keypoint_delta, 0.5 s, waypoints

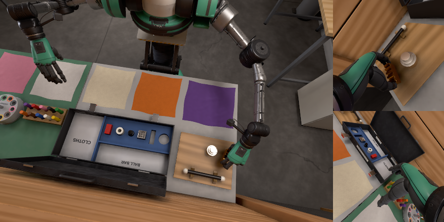R -443 627 425, 0 100 0, 27 0 -96, 96, tips 15 -12 123, 21 106 124, 4 106 125, -13 107 122, -28 104 102. L 305 835 80, 1 100 -1, 52 0 86, 64, tips 15 -6 125, 24 -85 126, 6 -85 125, -10 -41 57, -21 -40 52. Base. Camera 1687, 1 94 35, 100 -1 0

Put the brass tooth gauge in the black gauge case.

R500500500 L489440502492500488508500513t502464494i499517499m499519496r499499499l500499499 B500500500
